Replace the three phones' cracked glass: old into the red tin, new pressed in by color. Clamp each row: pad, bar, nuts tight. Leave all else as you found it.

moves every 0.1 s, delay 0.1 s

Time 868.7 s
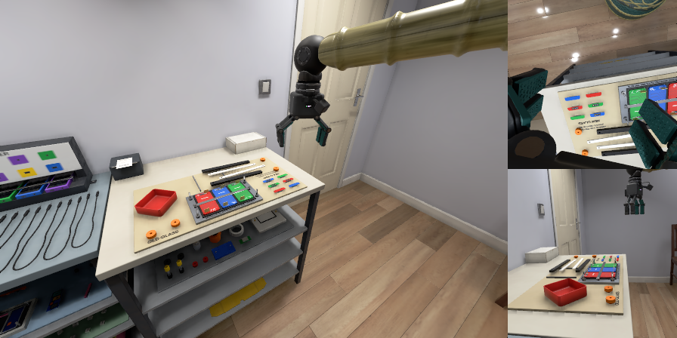C530 R535556387500600500400500495112e617488299

hold
B500500506
B500500520
R498500500 B500500534
B500500537
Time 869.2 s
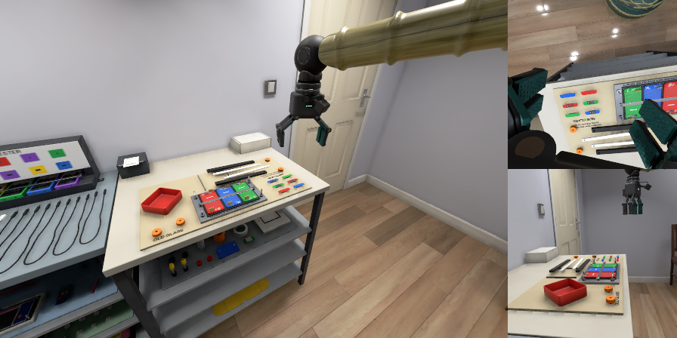C530 R535556387499600500400499495112e618488297

B500500526
hold
R502500499
R501500500
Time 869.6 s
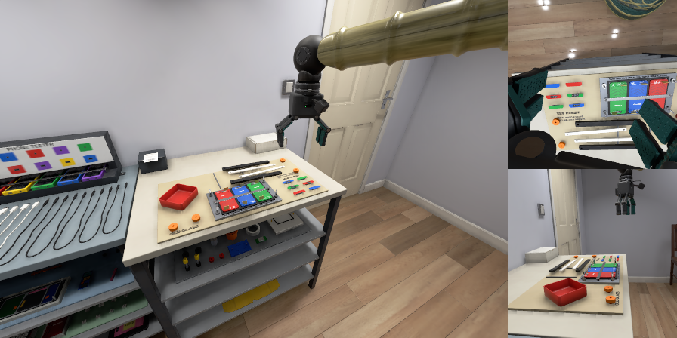C530 R535556387500600500400500495112e616488299

hold
hold
hold
R496498501500497500500
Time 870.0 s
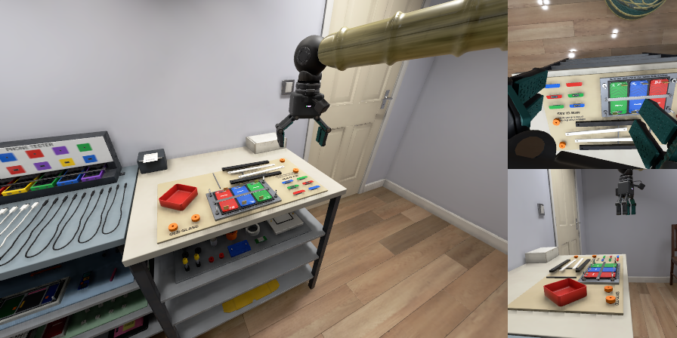C530 R535556387500600500400500495112e617488299

R489499502500492500460
R477506505500482500460
R466515509500472500460e485510528
R457523512500465500460e480515537
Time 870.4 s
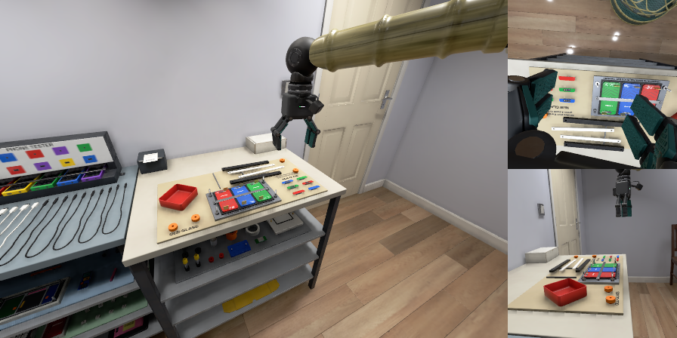C530 R528558389500600500403500475084e614489303

R452527512500460500460e476518540
R450529511500458500463e473520540
R449529512500459501500e471522540
R450529513500459501500e470523539
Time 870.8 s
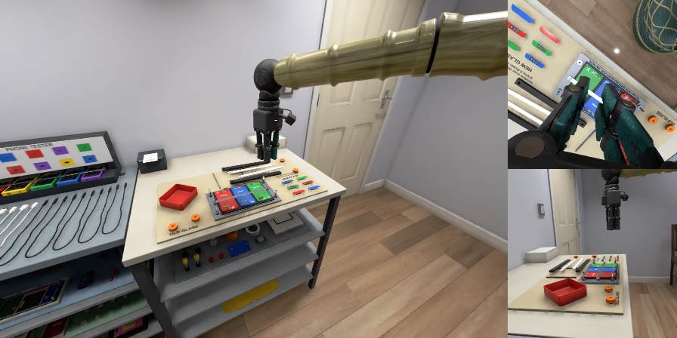C530 R508569394501600500434500425020e603496320

R450530512500458501500e468525537
R450530512501458501500e466527535
R451530512501460501500e466528533
R455528511501463501500e467526529
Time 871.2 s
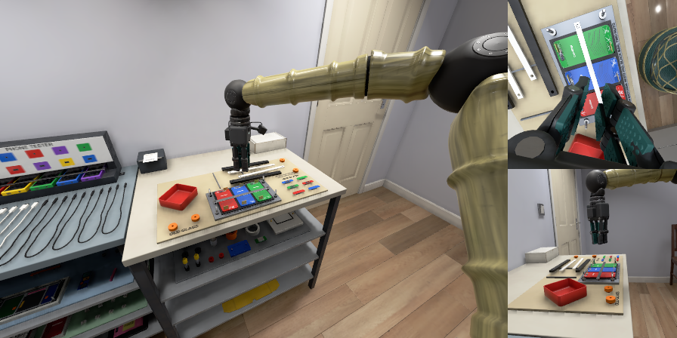C530 R486582399500600500491500400020e589507336

R461526510500468501500e470525525
R470524507500475500500e477521519
R478521505501482501500e484516513
R489515503501490501500e492510507
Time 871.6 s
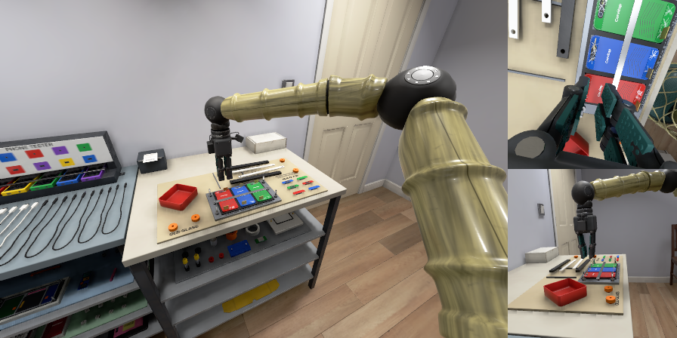C530 R471594403501600499534499406020e576518347

R496510501e498506504
hold
hold
hold
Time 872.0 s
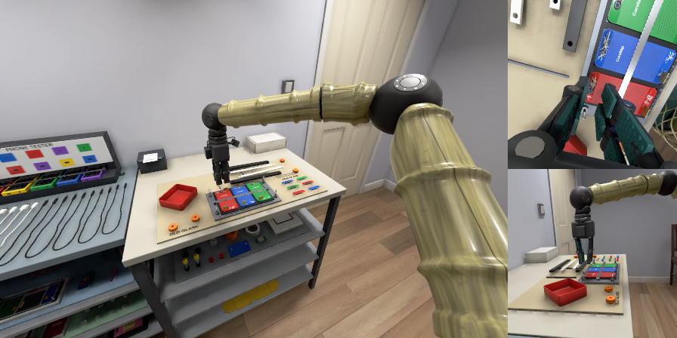C530 R469598404500600500539500408020e574521349

hold
hold
R499506499
R498513499500499500500
R498521499
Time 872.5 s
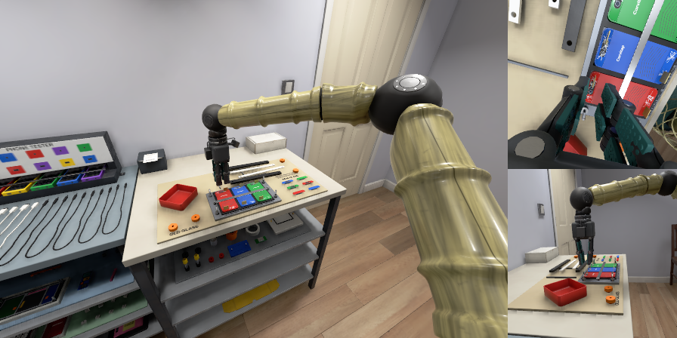C530 R468599404500600500539500408020e574521349

R498524499e499510505
R498520499501500500500e499509505
R499512500
hold
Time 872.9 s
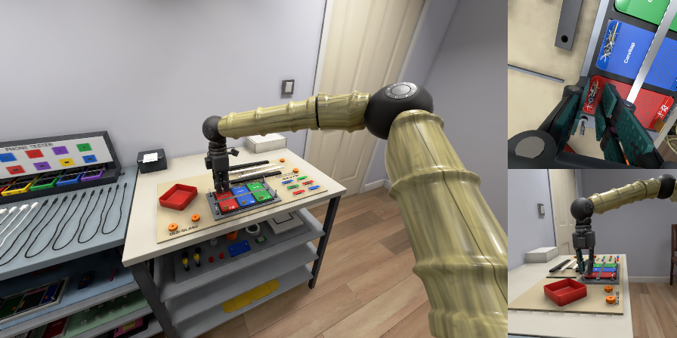C530 R468608403500600501540500408020e573525351

hold
R500500500500500500480
hold
hold
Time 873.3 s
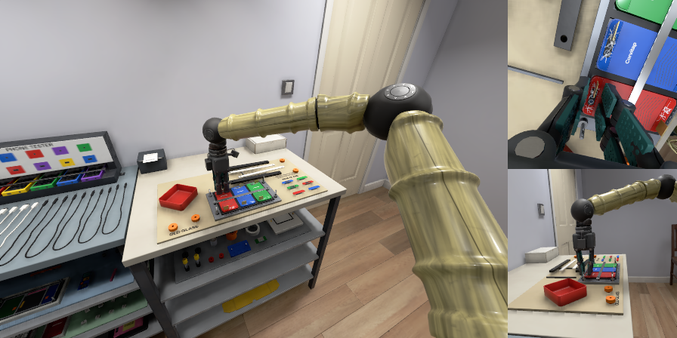C530 R468609404500600501540501408015e573525352

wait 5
R500498500
R500497500
R500494500
R500491500
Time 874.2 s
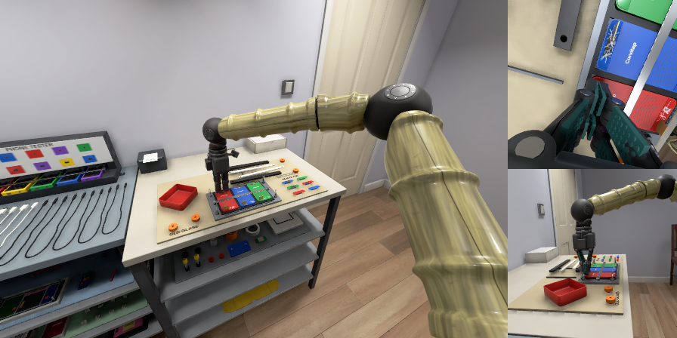C530 R468609403500600500540500408000e573525351

R500487499
R497486499500501500500
R486481499500507500500
R473477497500515500500e475489497
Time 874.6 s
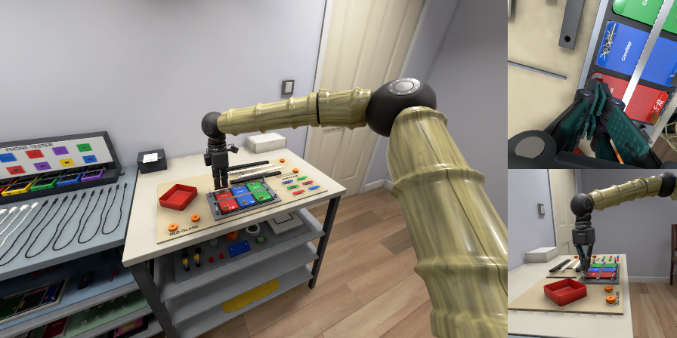C530 R467603403500600501538501408000e572523350

R457485495500524499500e459490498
R446496494500531499500e446491498
R444501494500532500500e444493497
R449502494500529501500e450496496
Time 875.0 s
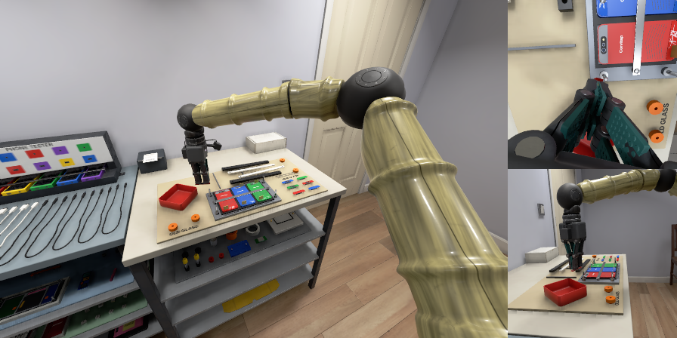C530 R447598401501600500500500400000e556518349

R463510495500522501500e463501498
R476521497500514500500e475507501
R488527499500507500500e488510504
R497527499e496510505
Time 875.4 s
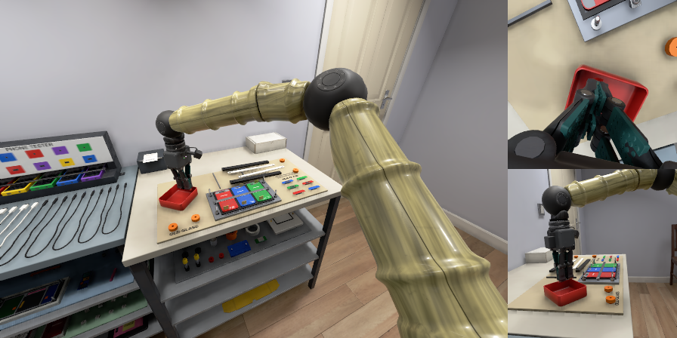C530 R432604400501600499472500404000e538518349

R501520500501500501500e501507504
R500513500501500501510
R500505500500500500500
hold
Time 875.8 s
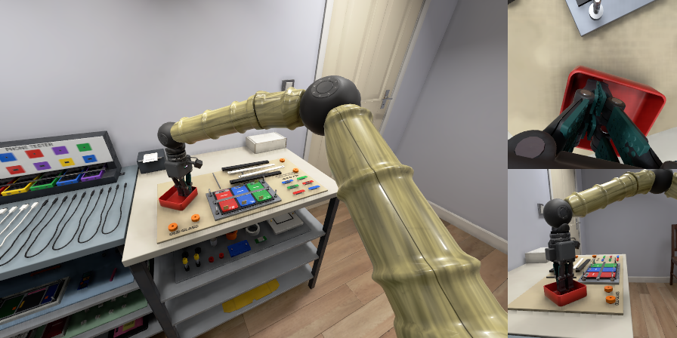C530 R432612400500600500471500404007e537522350

hold
hold
R500500500500500500492
hold
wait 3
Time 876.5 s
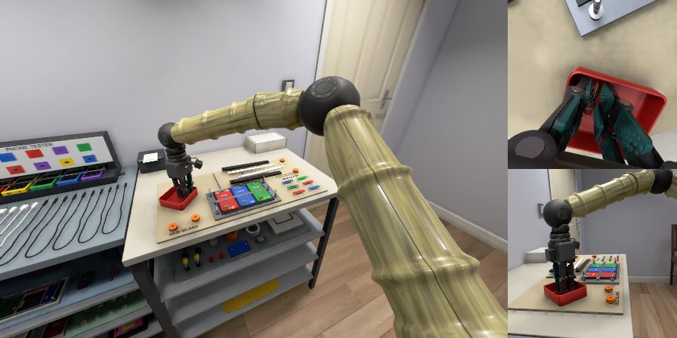C530 R432612400500600500471500404015e537522350

hold
hold
R499494500
R499486500
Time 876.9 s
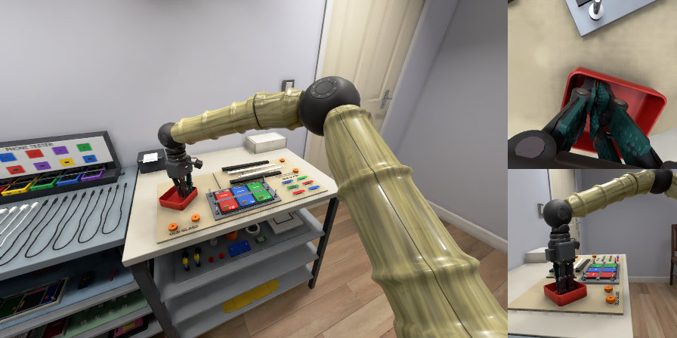C530 R432612400500600500471500404006e537522350

R500474499
R504467497500498500514e508487494
R522473490500491500500e528487496
R541486483500483500500e547487496
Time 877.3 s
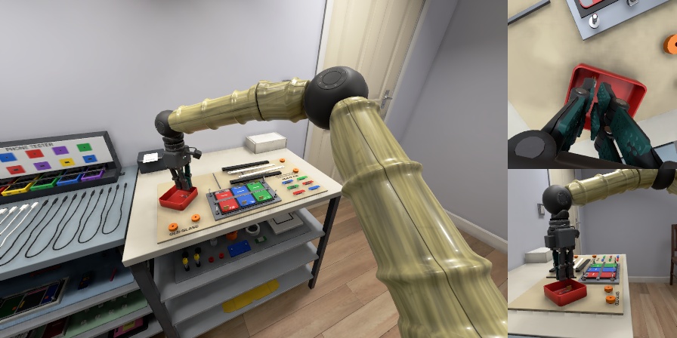C530 R434600399500600500474500403016e538518348

R551495479500478500500e556490496
R552498477500477500500e558494495
R551500476499477500500e558498494
R551500477499478500500e556500493
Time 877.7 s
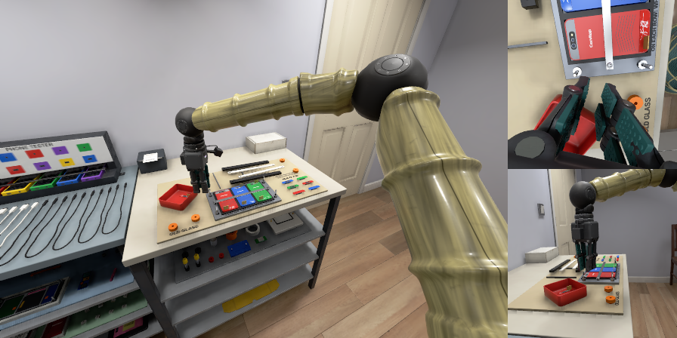C530 R455598389500600501506501400020e561513346

R547500479500479499500e551501492
R541501482500482499500e544503492
R531505486499486499500e533505494
R522509490499490499500e522506497
